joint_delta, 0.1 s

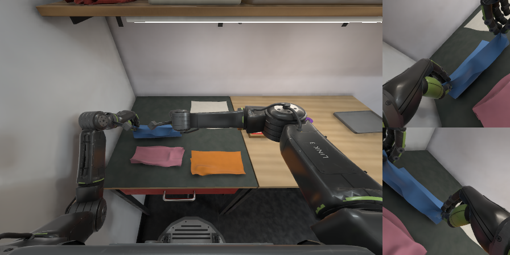R joints 80 9 -99 88 -147 66 -97, 545 80 913, 16 4 -99, 96 23 16, 0, tips 15 40 123, 21 55 125, 4 56 124, -12 51 122, -28 53 109. L joints 21 17 5 105 29 -82 -12, 539 277 914, 15 -4 -99, -96 25 -15, 1, tips 17 -42 122, 21 -57 125, 4 -58 125, -12 -53 122, -27 -55 109. Torso joints 448. Base. Head 0 49. Camera 102 2 1414, 66 0 -75, 0 -100 0

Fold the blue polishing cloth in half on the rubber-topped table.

R502484504441552475451499t501508497i499491497m500499499r500500500 L533501480453488488501499t500493498i500506498m501503498r500500500l500500500 B500500500
